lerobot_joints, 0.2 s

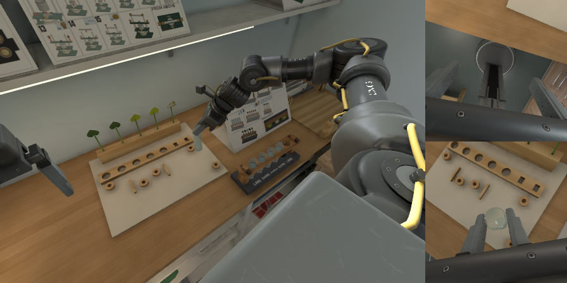R joints 92 67 -105 108 -41 -4 -90, 564 -362 1119, 46 36 -81, 61 -79 0, 31. L joints 145 12 -113 121 -51 40 -157, 380 75 1349, 0 0 -100, 0 -100 0, 110. Torso joints 921. Base. Head -40 46. Camera 112 -52 1618, 53 -45 -72, -64 -77 0
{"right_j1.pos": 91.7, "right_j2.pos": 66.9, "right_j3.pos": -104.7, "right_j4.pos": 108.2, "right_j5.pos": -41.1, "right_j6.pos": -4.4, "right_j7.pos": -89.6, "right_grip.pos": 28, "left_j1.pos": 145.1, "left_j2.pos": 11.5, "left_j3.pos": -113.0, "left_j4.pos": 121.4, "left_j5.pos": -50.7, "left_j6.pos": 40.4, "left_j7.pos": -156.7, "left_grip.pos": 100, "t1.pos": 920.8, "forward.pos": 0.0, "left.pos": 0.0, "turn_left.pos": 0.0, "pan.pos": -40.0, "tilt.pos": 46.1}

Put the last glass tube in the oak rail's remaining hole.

{"right_j1.pos": 94.4, "right_j2.pos": 75.1, "right_j3.pos": -105.8, "right_j4.pos": 109.1, "right_j5.pos": -43.0, "right_j6.pos": 1.1, "right_j7.pos": -96.0, "right_grip.pos": 20, "left_j1.pos": 145.3, "left_j2.pos": 11.5, "left_j3.pos": -112.9, "left_j4.pos": 121.4, "left_j5.pos": -50.8, "left_j6.pos": 40.6, "left_j7.pos": -156.8, "left_grip.pos": 100, "t1.pos": 919.2, "forward.pos": 0.0, "left.pos": 0.0, "turn_left.pos": 0.0, "pan.pos": -40.0, "tilt.pos": 46.1}
